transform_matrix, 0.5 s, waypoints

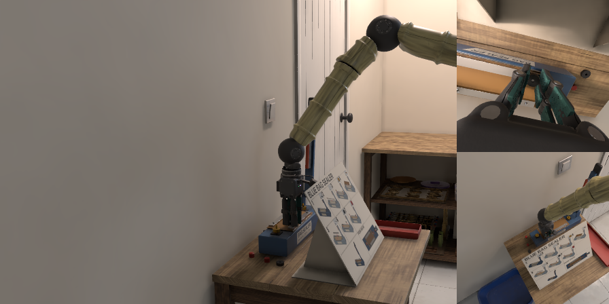R 742 -605 103, 0 -1 -100, 72 69 -1, 20. Base. Camera 1432 1053 691, -27 -94 -19, -96 28 -3
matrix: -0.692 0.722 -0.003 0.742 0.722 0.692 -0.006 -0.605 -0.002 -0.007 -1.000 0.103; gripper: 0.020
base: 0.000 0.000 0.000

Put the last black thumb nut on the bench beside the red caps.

matrix: -0.978 -0.210 -0.007 0.741 -0.210 0.978 0.001 -0.606 0.007 0.003 -1.000 0.102; gripper: 0.016
